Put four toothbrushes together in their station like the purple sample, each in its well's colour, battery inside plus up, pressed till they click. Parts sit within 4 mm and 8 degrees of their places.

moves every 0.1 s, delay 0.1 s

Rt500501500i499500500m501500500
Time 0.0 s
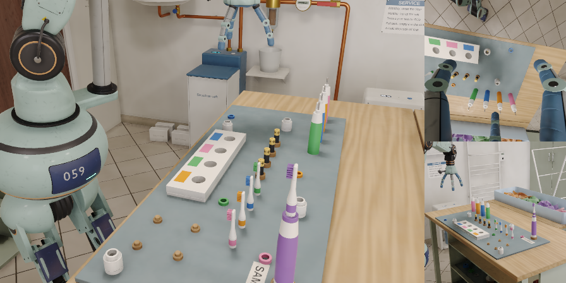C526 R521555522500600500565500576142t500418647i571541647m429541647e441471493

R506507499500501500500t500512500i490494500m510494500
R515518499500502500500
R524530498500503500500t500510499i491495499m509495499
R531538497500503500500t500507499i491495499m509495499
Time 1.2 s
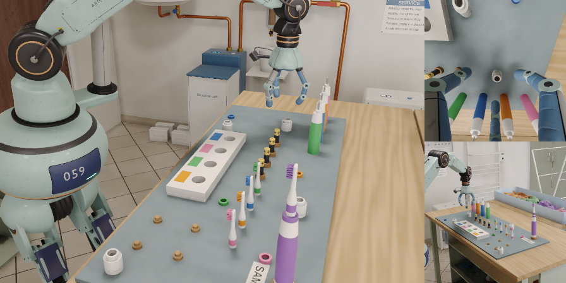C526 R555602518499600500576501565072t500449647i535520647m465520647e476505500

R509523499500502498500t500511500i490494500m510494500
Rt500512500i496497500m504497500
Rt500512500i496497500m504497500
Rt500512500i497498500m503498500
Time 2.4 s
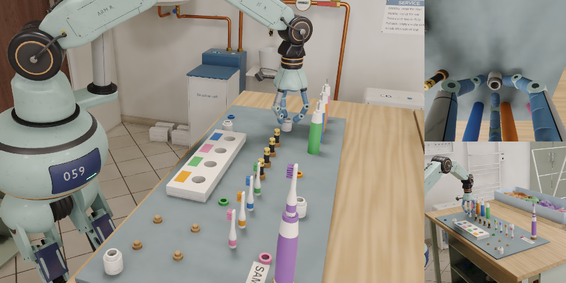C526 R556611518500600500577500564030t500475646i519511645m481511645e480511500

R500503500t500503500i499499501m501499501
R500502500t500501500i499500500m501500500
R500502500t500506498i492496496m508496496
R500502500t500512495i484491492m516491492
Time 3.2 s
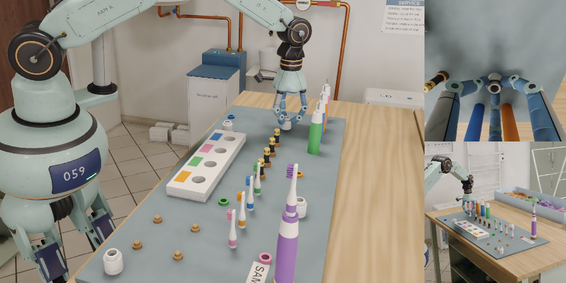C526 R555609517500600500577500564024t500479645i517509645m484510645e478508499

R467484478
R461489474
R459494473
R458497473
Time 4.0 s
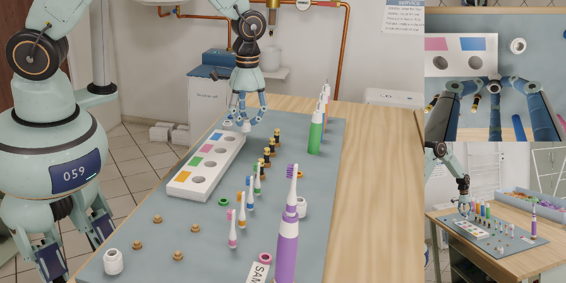C526 R519603495501600500577499564023t500479645i517509645m484510645e456481486

R476500484
R487500491
hold
hold
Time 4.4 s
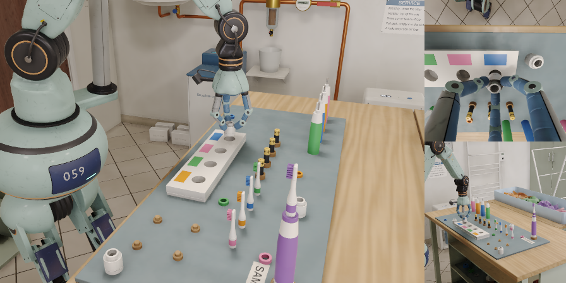C526 R513603490500600500576500565023t500479645i517509645m484510645e452478483

hold
R500504501
R500507501
R501507501
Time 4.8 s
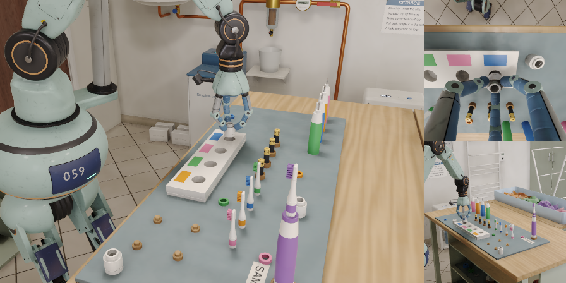C526 R513605491500600500576500565023t500479645i517509645m484510645e453479484

R501505500
R500505500
R500506500
R500507500499500501500t500513494i482492491m515489491
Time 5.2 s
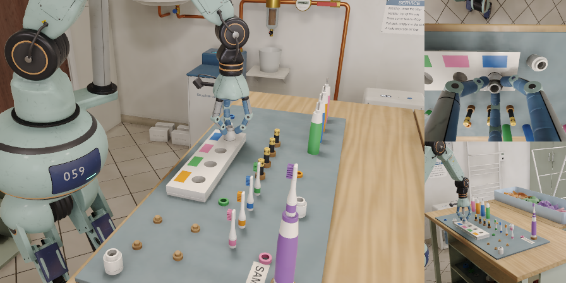C526 R513608491500600500576500565023t500479645i517509645m484510645e455480484

R500508501
R500507501
R500506500
hold
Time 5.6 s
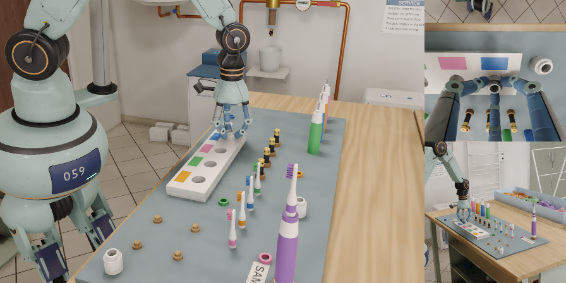C526 R513610491499600499576501565023t500479645i517510645m483509645e457482484

hold
hold
R500500500500500501500t500510496i487493494m513492494
R500499500t500504498i495498498m504497498
Rt500499500i501500500m499500500
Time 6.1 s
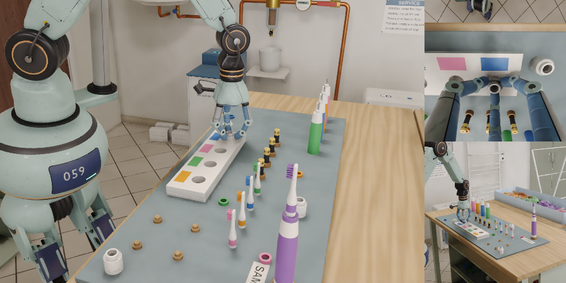C526 R513610491498600499576502565024t500479646i517510645m483509645e457482484

R500497500t500497500i503502500m497501500
R500489501500501500500t500495500i504502500m496502500
R500481503500503500500t500493500i507504500m494504500
R500481512500508499500t500496501
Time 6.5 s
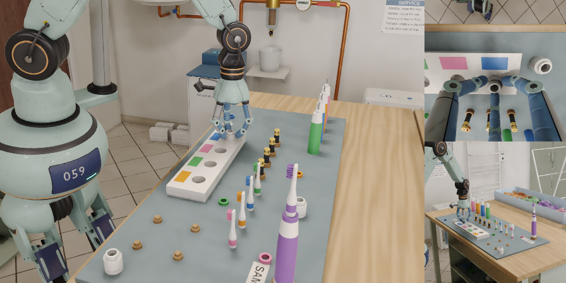C526 R513607491498600499577502564032t500474646i520512646m479511646e455480484

R499485522500512499500t500498501i504502501m496503501
R499490529500514500500i502501501
R499494532501515500500
R499499533501515500500
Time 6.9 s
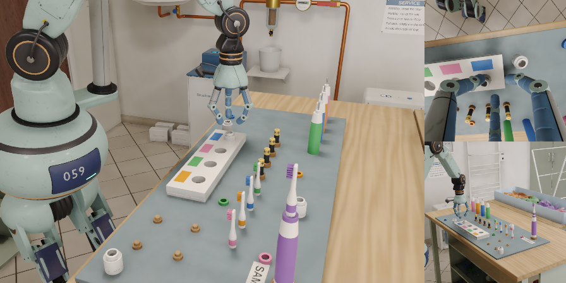C526 R513601503499600499589501546042t500471647i525514647m475514647e452478489

R498504531501514500500
R499510523501513500500
R499515514500511499500
R499511506500506500500
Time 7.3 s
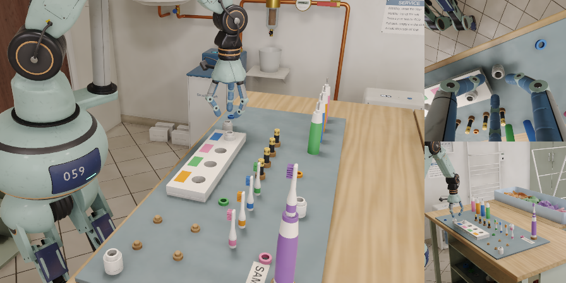C526 R512604513500600500596501529042t500471647i526515647m475514647e455480494

R500503502
hold
hold
R500507500
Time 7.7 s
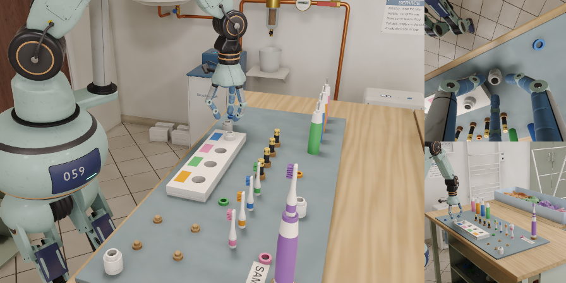C526 R512606514499600500597501526042t500471647i526515647m475514647e455480494

R500513500
R500513499
R500510499500500499500t500505500i495498500m505498500
R500507500
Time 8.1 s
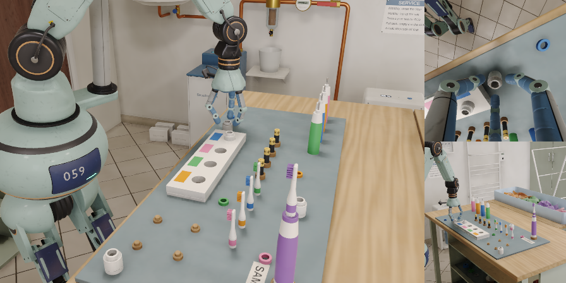C526 R512611514500600500597500526040t500472647i525514647m475514647e458483495

R500505500t500505500i495497500m505498500
Rt500505500i495497500m505497500
R500501500t500504499i496497498m505497498
R500501500t500511496i487492494m513492494
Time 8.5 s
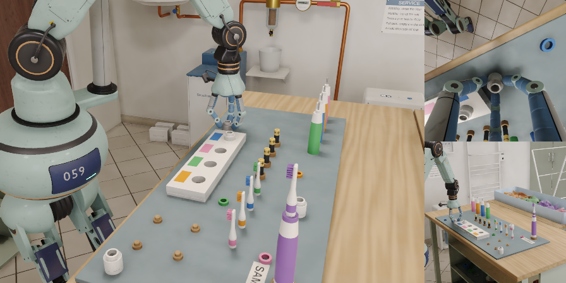C526 R512612514500600500597500526029t500478647i519511647m481511647e459483495

R500500500t500513495i484491492m516491492
R500491499500498500500t500511495i486492493m514492493
R499480496500496500500i487492494m513493494
R498473486500493500500t500509496i489493495m512494495
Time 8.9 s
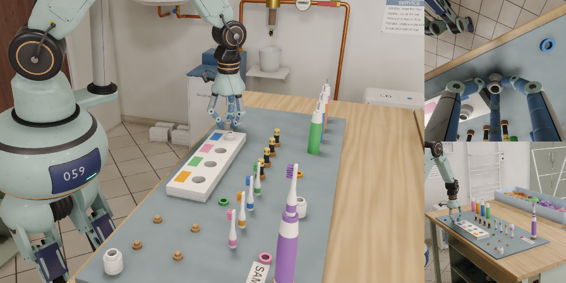C526 R512608513500600500596500529024t500480646i517510646m483510646e456481494

R496472475500491500500
R495478464500489500500
R495486457500488501500i489493495m511494495
R494492454500488501500t500508497i490493495
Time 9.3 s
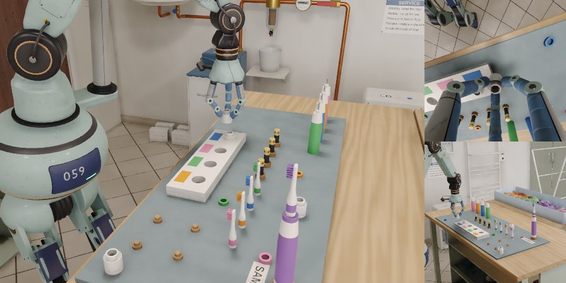C526 R510599501500600500591499542024t500480646i517511646m483510646e449475486

R494498453499488500500
R494502454499488500500m510494495
R494506456499489500500t500508497i491494496
R495512467499491500500t500507497m509495496
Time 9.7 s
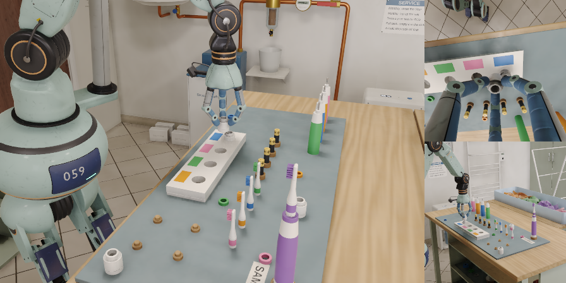C526 R507599478500600501581500559024t500480646i518510646m483510646e446474478

R497515480499493500500
R499510491
R500504497i492495496
Rm509496496
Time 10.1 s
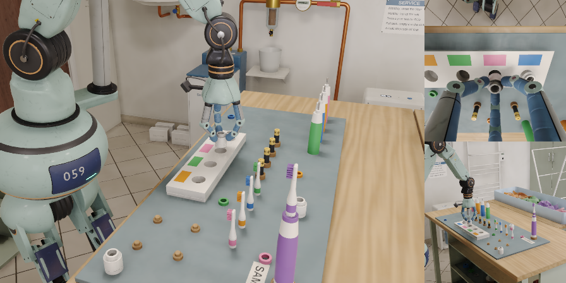C526 R506603473500600500577500564024t500480646i518510646m482510646e448476476

hold
hold
R500503501
R500506501
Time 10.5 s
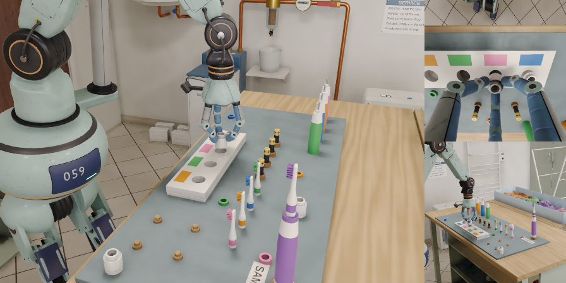C526 R506604473500600500577500564024t500480646i518510646m483510646e448476476

R500506500
R500505500
R500505500
R500506500
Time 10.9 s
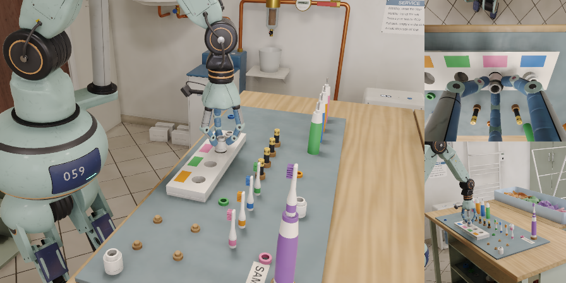C526 R506607473500600500577500564024t500480646i518510646m483510646e450477476

R500507500499500501500
R500508500499500502500
R500507501
R500506500
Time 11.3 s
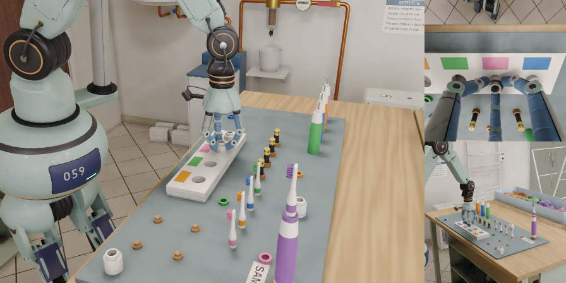C526 R506610473498600499577502564024t500480646i518510646m483510646e453479476

R500503500
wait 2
Rt500504498i496497498m504497498
R500499500t500501500i499500500m501500500
Rt500498500i502501500m498501500
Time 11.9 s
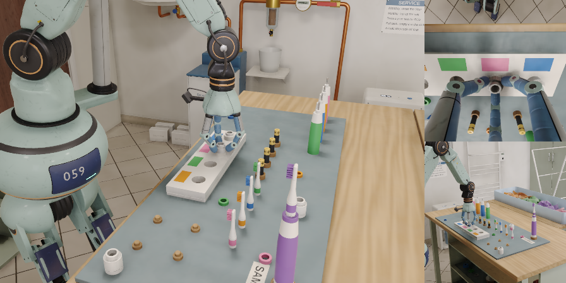C526 R506610473498600499577502564026t500479646i519511646m482511646e453479476

R500497500t500496500i504502500m497502500
R502486499t500492500i506503500m494504500
R505476496i506503500m494503500
R515477487
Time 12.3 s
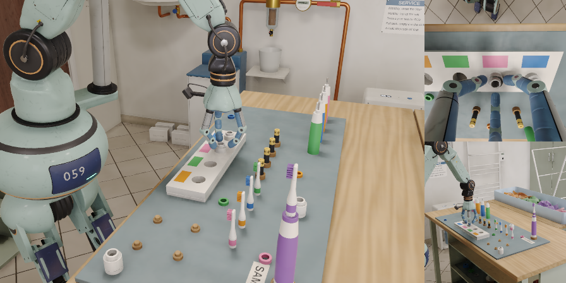C526 R507605472499600499577502564038t500472646i524514646m477514646e450477476

R528481476
R537489469
R541495465
R542499464500500499500
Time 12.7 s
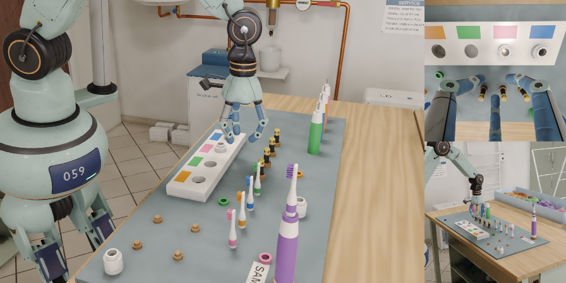C526 R522599460498600499577502564042t500471646i526515646m475515646e456482471

R541500463
R538501461
R535501459
R529501455
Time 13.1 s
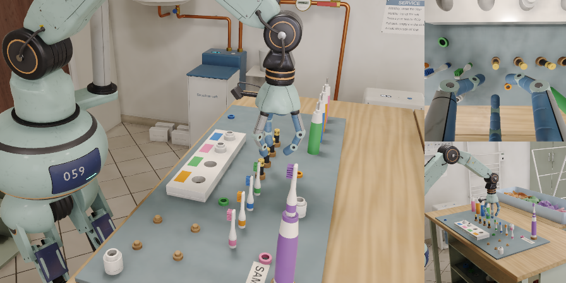C526 R539599442498600500577501564042t500471646i526515646m475515646e466495464

R522502451500500499500
R512504449
R503507450
R499513461
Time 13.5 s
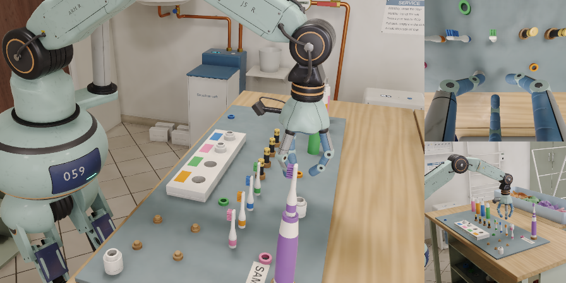C526 R544601420499600500577501564042t500471646i526515646m475515646e471508453

R499518476
R500513489
hold
hold
